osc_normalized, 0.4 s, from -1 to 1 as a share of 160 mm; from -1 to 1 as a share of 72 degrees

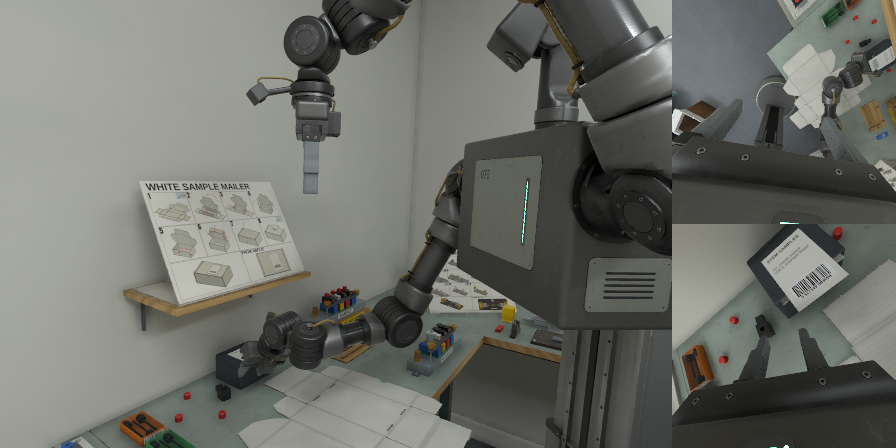R 597 -361 85, 43 -50 -75, -86 -47 -18, 41. L 457 10 590, 0 0 -100, 0 -100 0, 110. Camera 467 640 605, -8 -99 -12, -100 8 3

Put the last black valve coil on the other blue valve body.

[0.276, 0.022, -0.196, -0.088, 0.086, 0.133, 0.25, 0.000, -0.001, 0.000, 0.000, 0.000, 0.000, -1.00]
